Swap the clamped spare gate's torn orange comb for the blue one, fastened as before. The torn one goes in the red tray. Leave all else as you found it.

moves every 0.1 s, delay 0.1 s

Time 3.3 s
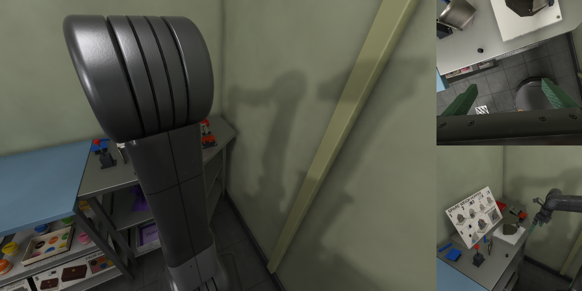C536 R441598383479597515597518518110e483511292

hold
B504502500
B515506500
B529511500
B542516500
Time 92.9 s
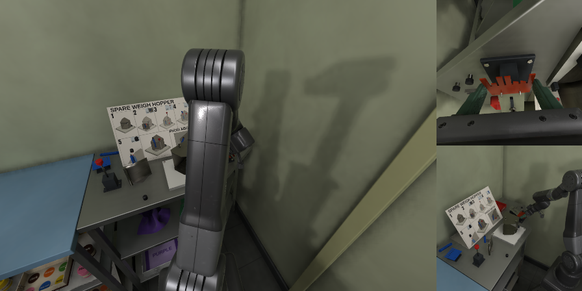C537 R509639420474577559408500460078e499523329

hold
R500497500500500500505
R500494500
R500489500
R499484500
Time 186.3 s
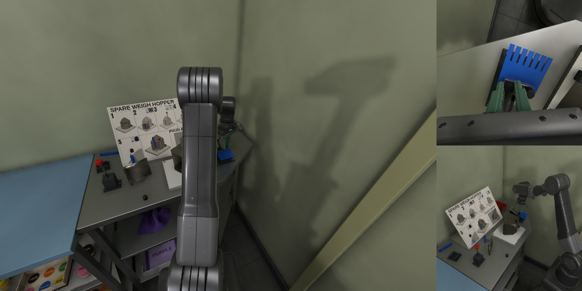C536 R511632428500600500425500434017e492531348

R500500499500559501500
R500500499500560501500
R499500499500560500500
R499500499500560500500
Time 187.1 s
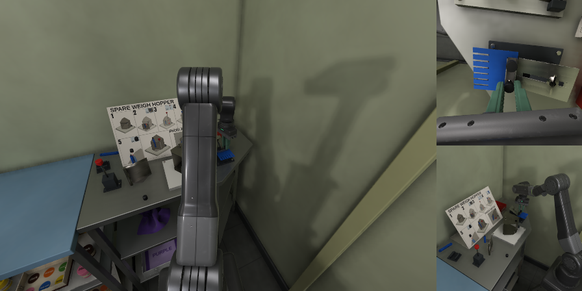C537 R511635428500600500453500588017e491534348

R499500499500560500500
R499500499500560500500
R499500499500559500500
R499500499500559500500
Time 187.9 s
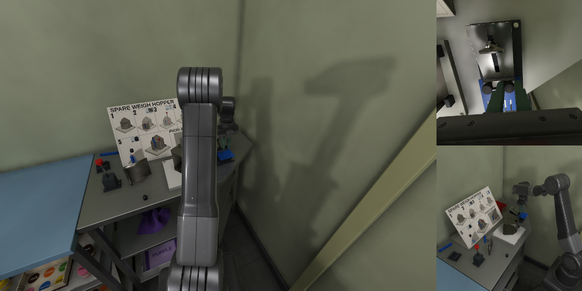C537 R511635428500600500594500534023e491533348

hold
R500498499500501500500
hold
hold
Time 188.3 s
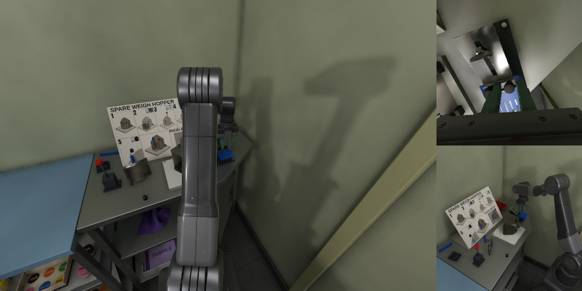C536 R511632428500600500598500519027e492531348

hold
R499499499500488500500
R499499499500475500500
R500500499500461500500
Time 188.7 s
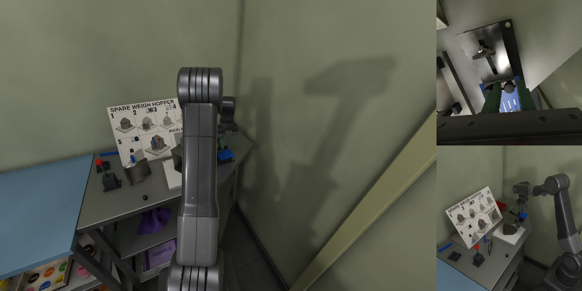C536 R511632428500600500595500531027e492531348

R500500499500449500500
R500499499501444500500
R499499499501444500500
R500499498500444500500
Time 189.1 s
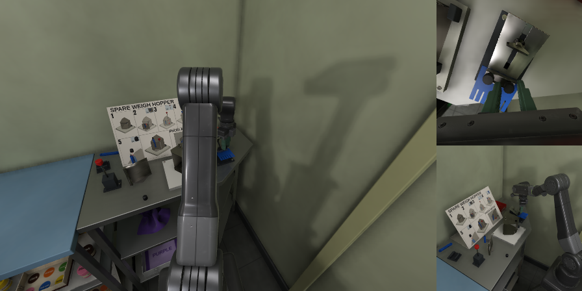C536 R511632428500600500548500587027e492531348

R500499499500443500500
R500499499500443500500
R499499499500444500500
R499499499500444500500
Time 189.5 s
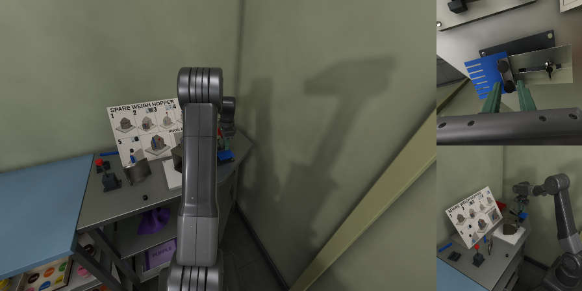C536 R511632428500600500466500594027e492531348

R500499499501444500500
R500499499501444500500
R500499499500443500500
R499500499500443499500
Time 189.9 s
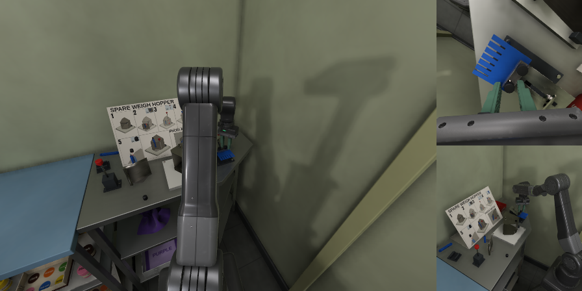C537 R511635428499600500407499538027e491533348

R499500499500446500483
R499499499500456500500
R500499499501468500500
R500499499501483500500
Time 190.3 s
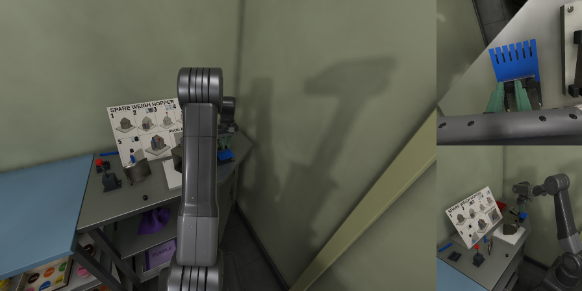C537 R511635428500600500406500466017e491534348

hold
R500499499500499500493
hold
hold
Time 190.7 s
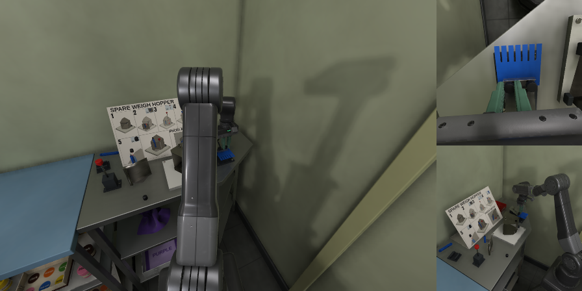C536 R511632428500600500410500457016e492531348

hold
R500499499500512500500
R500499499500526500500
R500499499500540500500
R499499499500550500500
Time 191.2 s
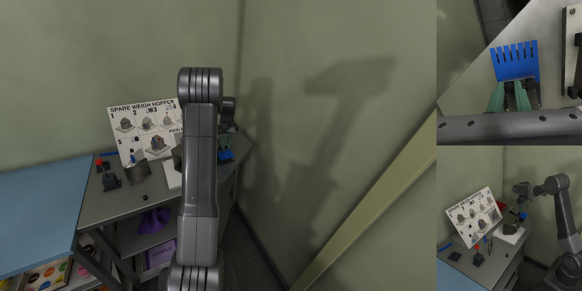C536 R511632428500600500403500474016e492531348

R499499499500555500500
R499499499499556500500
R500499499499556500500
R500499499500556500500
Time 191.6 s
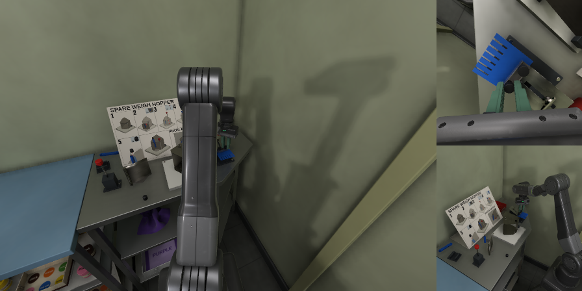C537 R511635428500600500414500551016e491534348

R500499499500557500500
R499499499500557500500
R499499499500556500500
R499499499500556500500
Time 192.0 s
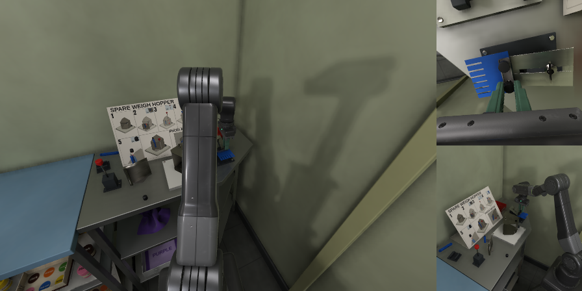C537 R511635428500600500482500598016e491534348

R499499499500557500500
R499499499500555500500
R499499499500545500500
R500499499500532500500
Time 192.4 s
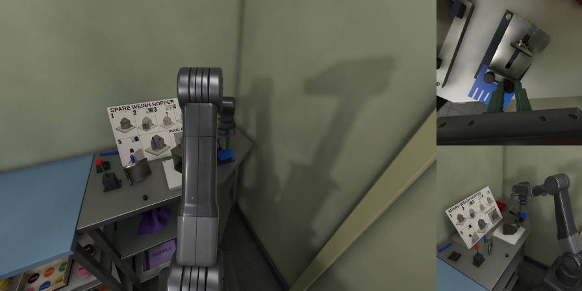C537 R511635428500600500561500580017e491534348

R500499498500518500500
hold
hold
R500499499500501500514
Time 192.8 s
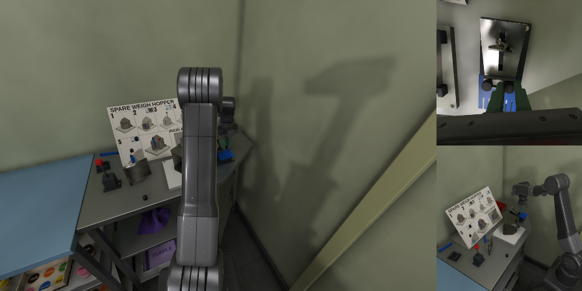C536 R511632428500600500581500558016e492531348

hold
R500499499500500500500
hold
hold
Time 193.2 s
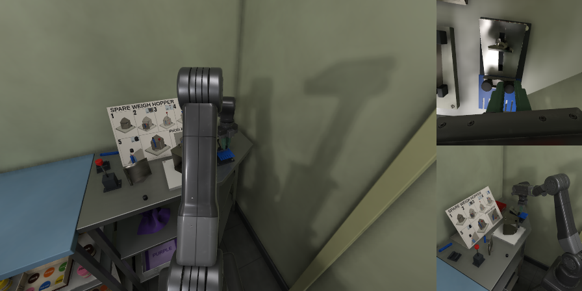C536 R511632428500600500581500558022e492531348

hold
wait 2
R499496499
R499492498500500500503
R499484497502497500500
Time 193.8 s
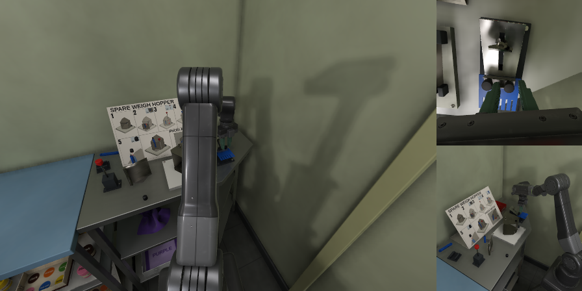C536 R511631428500600500581500558030e492531348

R500477497505493499513
R499468494509488498500
R498460490512483496516
R497457482516477494500
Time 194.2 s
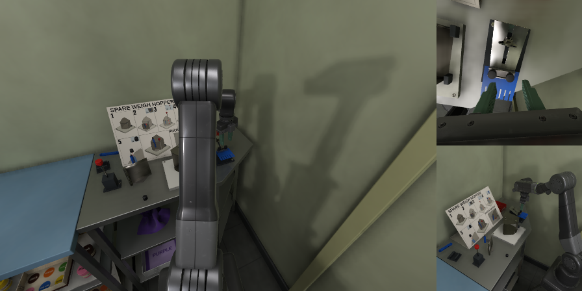C536 R511620427501600510573492568054e492526340

R496458475518473491515
R495461468519472488500
R494466464518473487511
R494471465516476487500
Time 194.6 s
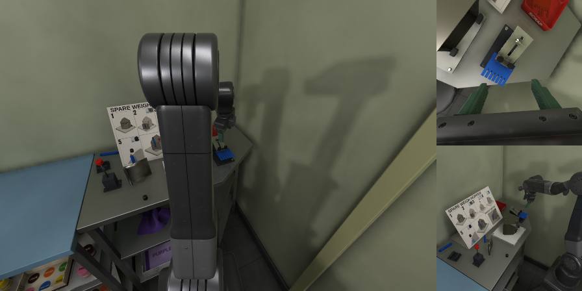C537 R509606415506592537538463585084e489517313

R496477470513481488504
R497484478509487491500
R497490486506492494500
R499495494503496497500
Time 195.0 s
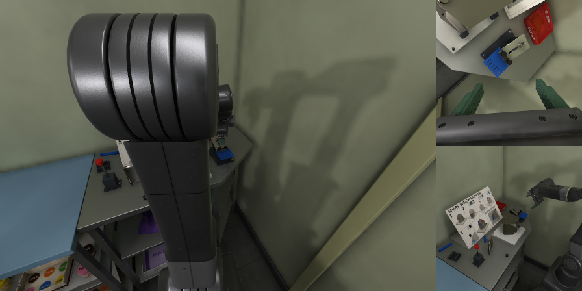C535 R508593406508583555507444583090e491509291

hold
R500500500
hold
hold
hold
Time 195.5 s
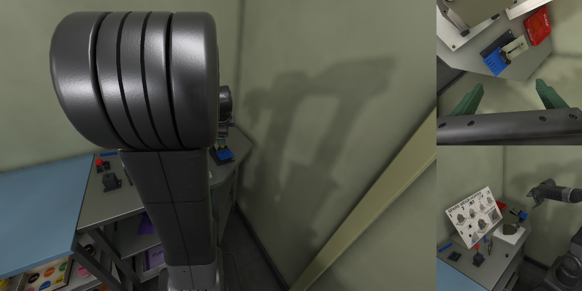C535 R508592405508582557505443582090e491509287

R500500500
R501501500
hold
R500500500
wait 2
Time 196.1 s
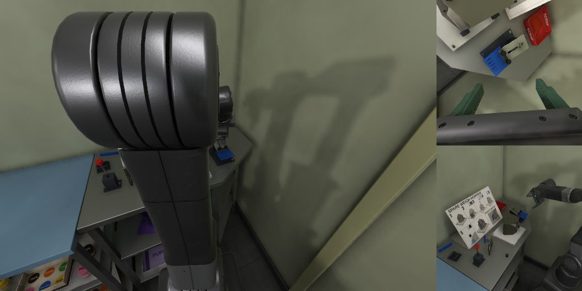C535 R508593405508582557505443582090e491509287

hold
hold
hold
hold
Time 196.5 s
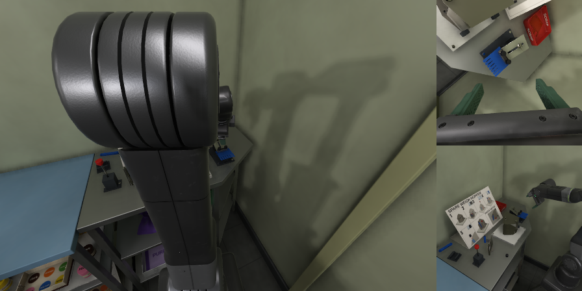C535 R508593405508582557505443582090e491509287

hold
hold
hold
hold
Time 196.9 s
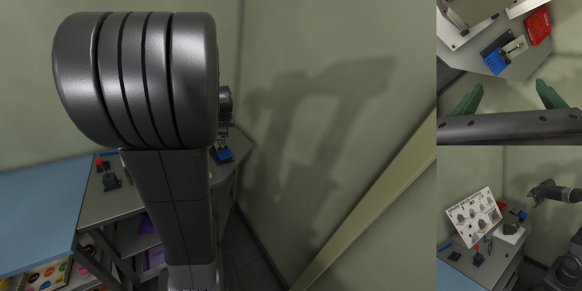C535 R508593405508582557505443582090e491509287

done
